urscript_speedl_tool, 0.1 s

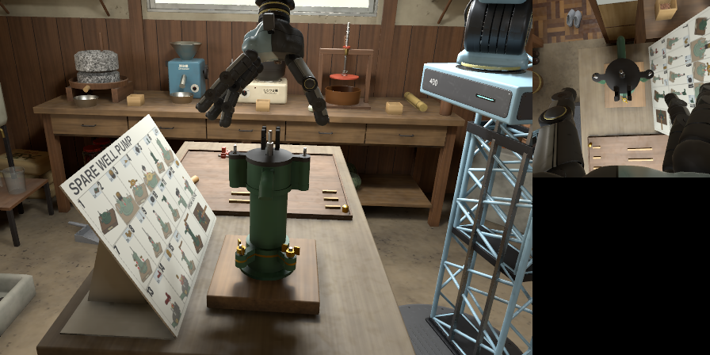R 16 196 793, 0 88 -47, -99 8 15, 152, tips 0 -91 177, 30 124 157, 0 89 179, -30 124 157. Base. Camera 1392, 1 37 93, 100 -2 0

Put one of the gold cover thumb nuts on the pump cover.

speedl(in_tool([-0.168, 0.053, -0.056, 0.01, -0.08, -0.07]), a=5)
rq_move(19)
set_thumb([0.000, 0.033, -0.004])
set_index([0.000, 0.000, 0.000])
set_middle([0.000, -0.032, -0.003])
set_ring([0.000, 0.000, 0.000])
set_base([0.000, 0.000, 0.00])
